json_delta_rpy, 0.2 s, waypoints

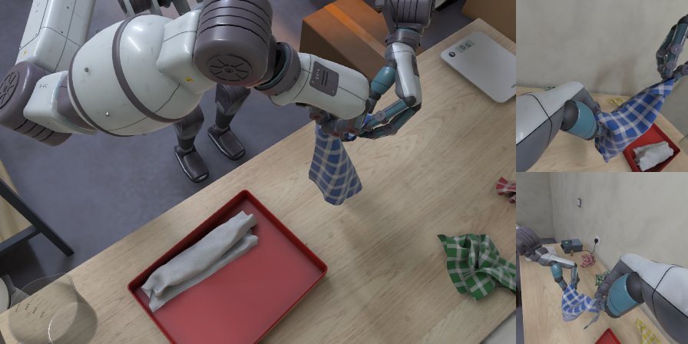R 789 -139 1233, -15 22 -96, 77 64 2, 0, tips 20 48 153, 31 63 155, 6 58 153. L 765 -9 1081, -3 -78 -62, -100 4 0, 0, tips 18 -53 153, 31 -63 155, 6 -64 156. Base. Camera 1067 -472 1790, -41 29 -87, 58 81 0

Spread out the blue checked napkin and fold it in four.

{"right": {"position": {"x": -3.2, "y": -28.0, "z": -17.4}, "rotation": {"roll": 4.5, "pitch": 4.4, "yaw": -6.3}, "thumb": {"thumb_x": 5.1, "thumb_y": 33.7, "thumb_z": -15.1}, "index": {"index_x": -3.1, "index_y": -25.3, "index_z": -12.1}, "middle": {"middle_x": 1.0, "middle_y": -8.4, "middle_z": -4.7}}, "left": {"position": {"x": 0.6, "y": 14.0, "z": 24.3}, "rotation": {"roll": 6.9, "pitch": -0.1, "yaw": 0.5}, "thumb": {"thumb_x": 7.8, "thumb_y": -36.0, "thumb_z": -16.7}, "index": {"index_x": -3.2, "index_y": 23.2, "index_z": -11.2}, "middle": {"middle_x": 0.6, "middle_y": 14.1, "middle_z": -7.5}}, "base": {"forward": 0.1, "left": -0.1, "turn_left": 0.0}}
